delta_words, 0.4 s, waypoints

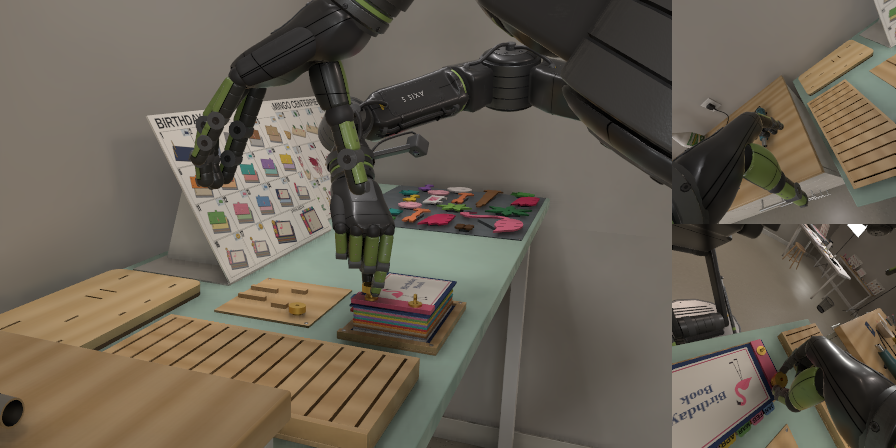R 53 283 873, 0 100 0, 22 0 -98, 9, tips 15 30 124, 15 63 125, 7 45 63, -11 43 56, -22 42 51. L -37 91 558, 0 100 0, 96 0 -29, 96, tips 15 12 123, 21 -106 124, 4 -106 125, -13 -107 122, -28 -104 102. Base. Camera 331, 0 23 97, 100 -2 0

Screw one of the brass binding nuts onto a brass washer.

R right 0 cw 3 open 3t500497500i500503500m500500500r500500500l500500500 L right 0 tipaway 0 B500500500
